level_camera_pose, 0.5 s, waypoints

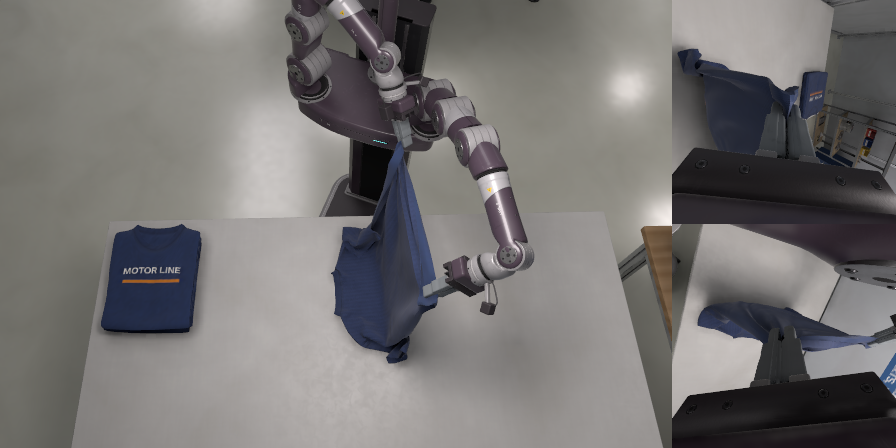R 172 1240 832, 27 80 -54, 54 -59 -60, 4. L 212 1264 424, -72 69 -13, -70 -70 13, 7. Base. Camera 1732, -1 90 43, 100 1 0
R543810458527580446554441440004 L553816356428569487430430513007 B500500500

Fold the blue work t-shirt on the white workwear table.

R544810458526580446554441440003 L554816356428568487430429513003
